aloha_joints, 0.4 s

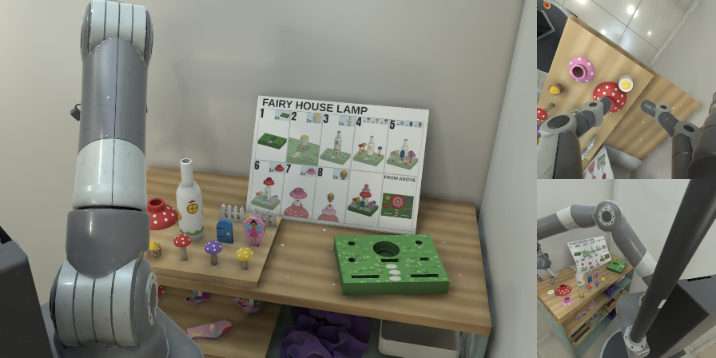R joints -49 41 18 76 -34 77 -20, 389 559 161, 0 0 -100, 42 91 0, 45, tips 0 -35 176, 30 125 157, 0 33 178, -30 125 157. Torso joints 771. Camera -173 -591 828, 57 65 -50, 75 -66 0
[-0.847, 0.709, 0.307, 1.322, -0.601, 1.353, -0.347, 0.30, 0.000, -0.035, 0.176, 0.030, 0.125, 0.157, 0.000, 0.033, 0.178, -0.030, 0.125, 0.157, 0.771]

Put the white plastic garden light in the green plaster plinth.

[-0.848, 0.775, 0.301, 1.380, -0.578, 1.206, -0.276, 0.30, 0.000, -0.036, 0.176, 0.030, 0.125, 0.157, 0.000, 0.033, 0.178, -0.030, 0.125, 0.157, 0.771]
